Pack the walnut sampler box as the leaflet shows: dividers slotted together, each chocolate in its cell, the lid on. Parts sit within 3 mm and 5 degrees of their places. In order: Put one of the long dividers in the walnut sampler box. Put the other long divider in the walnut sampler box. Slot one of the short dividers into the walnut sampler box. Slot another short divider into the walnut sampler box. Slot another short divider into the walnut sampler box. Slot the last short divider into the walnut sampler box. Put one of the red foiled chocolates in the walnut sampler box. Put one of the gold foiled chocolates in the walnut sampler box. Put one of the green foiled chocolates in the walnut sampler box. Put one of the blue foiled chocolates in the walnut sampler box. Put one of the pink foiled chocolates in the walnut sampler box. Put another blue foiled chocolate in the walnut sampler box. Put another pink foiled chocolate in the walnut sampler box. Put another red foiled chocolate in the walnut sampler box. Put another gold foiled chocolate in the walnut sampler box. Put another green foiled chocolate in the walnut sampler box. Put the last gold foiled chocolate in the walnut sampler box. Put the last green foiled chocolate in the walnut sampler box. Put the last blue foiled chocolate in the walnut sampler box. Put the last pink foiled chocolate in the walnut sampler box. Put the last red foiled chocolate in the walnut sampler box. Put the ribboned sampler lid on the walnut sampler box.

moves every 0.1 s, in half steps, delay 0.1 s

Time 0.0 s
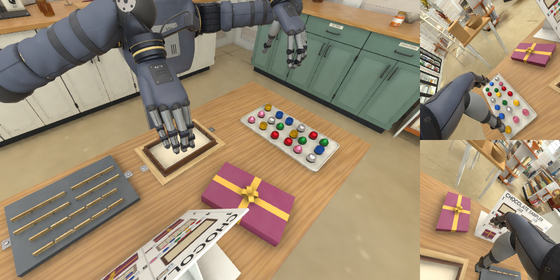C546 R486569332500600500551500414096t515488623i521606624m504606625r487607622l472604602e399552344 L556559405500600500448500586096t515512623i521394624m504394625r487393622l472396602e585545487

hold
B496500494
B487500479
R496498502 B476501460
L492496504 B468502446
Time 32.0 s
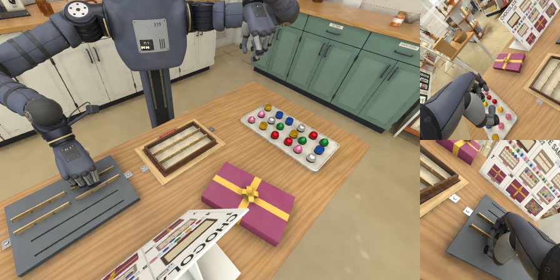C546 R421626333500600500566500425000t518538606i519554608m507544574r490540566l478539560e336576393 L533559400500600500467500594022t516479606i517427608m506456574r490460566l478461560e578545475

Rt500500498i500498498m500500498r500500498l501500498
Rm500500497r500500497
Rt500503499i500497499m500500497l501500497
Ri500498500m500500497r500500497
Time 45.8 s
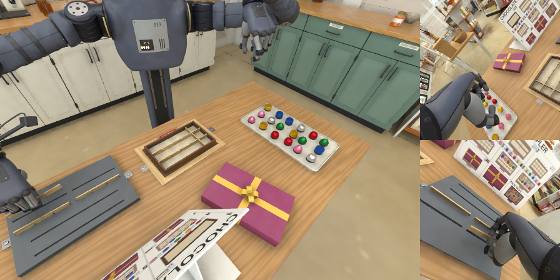C546 R397618311500600500568500426000t518538606i520553607m507543567r490541560l479540554e334571393 L533559400500600500467500594022t516479606i517427608m506456574r490460566l478461560e578545475

R558470541500474498500
R570484549500468498500e508496492
R574494551500464498500
R574500553500464496500
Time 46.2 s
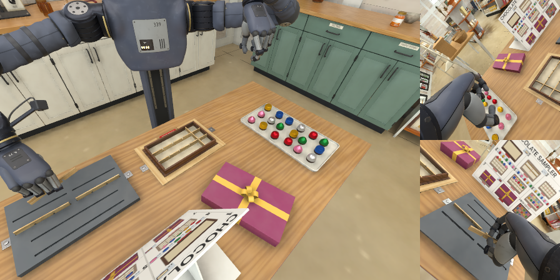C546 R409613320502600500581499441000t518538606i520553607m507543567r490541560l479540554e335570392 L533559400500600500467500594022t516479606i517427608m506456574r490460566l478461560e578545475

R576500553502464496500
R574500553502464496500
R576500553500464496500
R574500553500464496500
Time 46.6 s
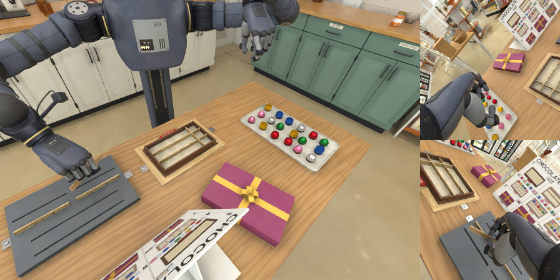C546 R425613331504600501594497465000t518538606i520553607m507543567r490541560l479540554e340572389 L533559400500600500467500594022t516479606i517427608m506456574r490460566l478461560e578545475

R574500553500464496500e536508476
R574500553500464496500
R576500551500466496500
R576500553500466498500
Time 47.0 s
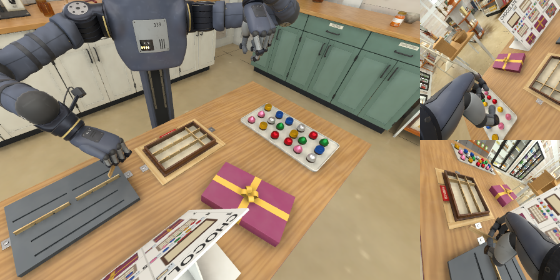C546 R442613343506600502599494491000t518538606i520553607m507543567r490541560l479540554e347575384 L533559400500600500467500594022t516479606i517427608m506456574r490460566l478461560e578545475

R574500553500464498500
R574500553500464496500
R574500551500464496500
R574500551500464496500e568506477
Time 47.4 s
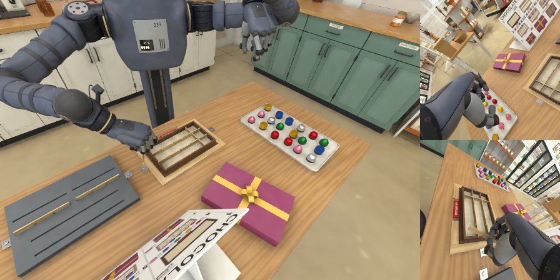C546 R458613354508600503598492517000t518538606i520553607m507543567r490541560l479540554e359578379 L533559400500600500467500594022t516479606i517427608m506456574r490460566l478461560e578545475

R576498553500464496500
R576498553500466496500
R574502553500466498500
R570514549500466498500
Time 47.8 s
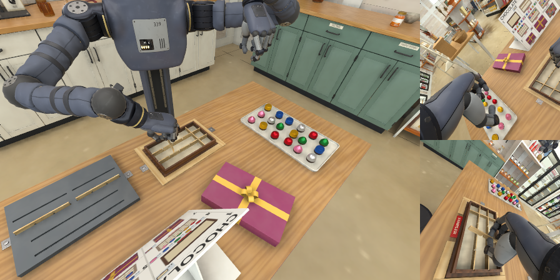C546 R474613365509599505590490542000t518538606i520553607m507543567r490541560l479540554e374580375 L533559400500600500467500594022t516479606i517427608m506456574r490460566l478461560e578545475

R562526543500470496500
R542534530500480496500
R520534514500490498500
R506522504
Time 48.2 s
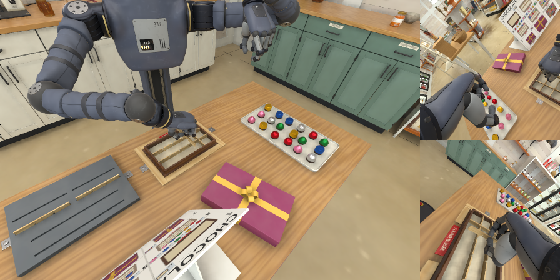C546 R486619373509599507580488558000t518538606i520553607m507543567r490541560l479540554e388584374 L533560400500600500467500594022t516479606i517427608m506456574r490460566l478461560e578545475

R500508502
hold
hold
hold
hold
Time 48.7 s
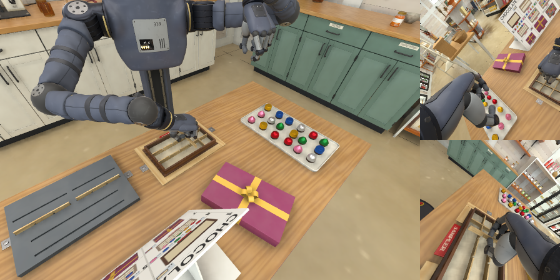C546 R486621374509599507580488559000t518538606i520553607m507543567r490541560l479540554e389585375 L533559400500600500467500594022t516479606i517427608m506456574r490460566l478461560e578545475

R500504498492500496500
R502506498486500492500e484500500
R500508498490500492500
R500508500496500496500
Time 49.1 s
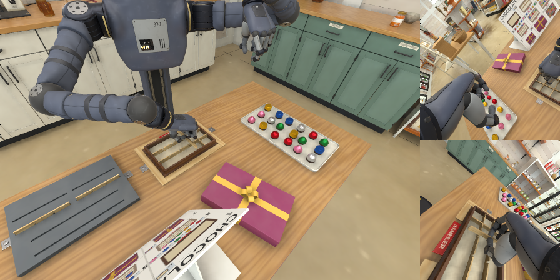C546 R486622373513599501580489559000t518538606i520553607m507543567r490541560l479540554e387585375 L533560400500600500467500594022t516479606i517427608m506456574r490460566l478461560e578545475

R498508502
R496506504
R496506504502500502500
R500508502504500504500
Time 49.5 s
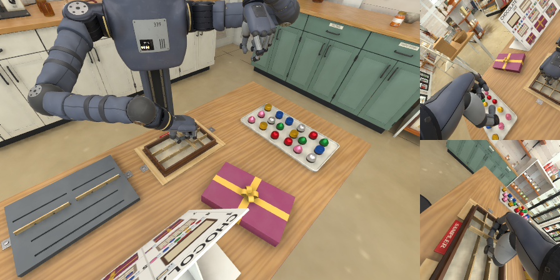C546 R486623374514599500580489559000t518538606i520553607m507543567r490541560l479540554e386586375 L533559400500600500467500594022t516479606i517427608m506456574r490460566l478461560e578545475

R502508500504500504500
R502508500504500504500
R502508500
R502508500502500502500
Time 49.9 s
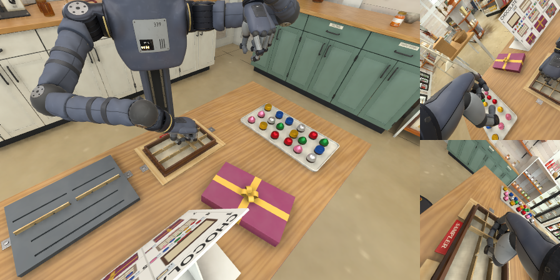C546 R486625374511599503580489559000t518538606i520553607m507543567r490541560l479540554e387587375 L533559400500600500467500594022t516479606i517427608m506456574r490460566l478461560e578545475

R498504498502500502500
R496502496
R498504498
R500508500
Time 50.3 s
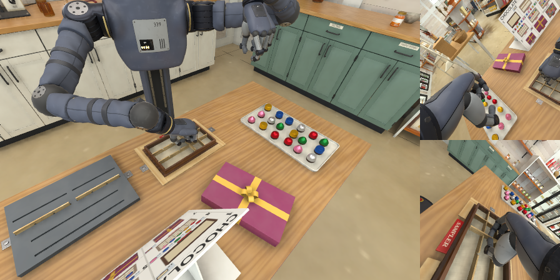C546 R486626373510599505580489559000t518538606i520553607m507543567r490541560l479540554e388587375 L533559400500600500467500594022t516479606i517427608m506456574r490460566l478461560e578545475

hold
hold
hold
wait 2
R502500500500498504500
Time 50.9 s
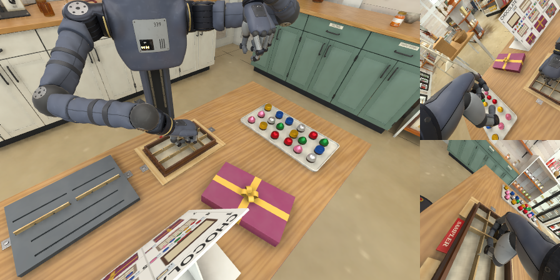C546 R486627374510599504580489559000t518538606i520553607m507543567r490541560l479540554e388588375 L533559400500600500467500594022t516479606i517427608m506456574r490460566l478461560e578545475

R502500500498498510500
R502500500498498512500
R500502498498496510500m500501499l500501499
R502500500t500501500i500499500m500500499l500500499
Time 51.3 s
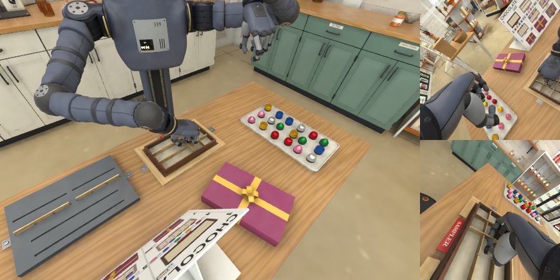C546 R486627373503600504580495560000t518538606i520553607m507543567r490541560l479540554e391586375 L533559400500600500467500594022t516479606i517427608m506456574r490460566l478461560e578545475

Rt500499500i500501500m500499500l500499500
R502500500500500502500t500498500i500502500m500499501l500499501
Rt500497500i500503500
Ri500502500
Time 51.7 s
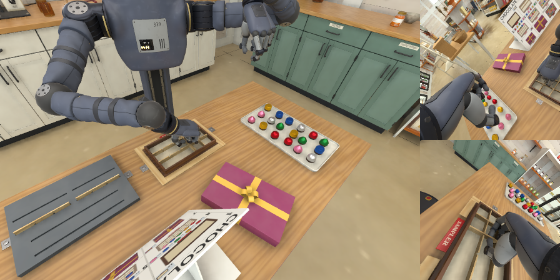C546 R486627373501600503579497561000t518536606i519554607m507543567r490541559l478540554e392585374 L533559400500600500467500594022t516479606i517427608m506456574r490460566l478461560e578545475

Rt500499500i500503500m500500502r500500502l501500502
Rt500501500i499503500m500500504r500498503l500500503
R500498502m500500505r500498503
R500484502m500501504r500499503l500500502
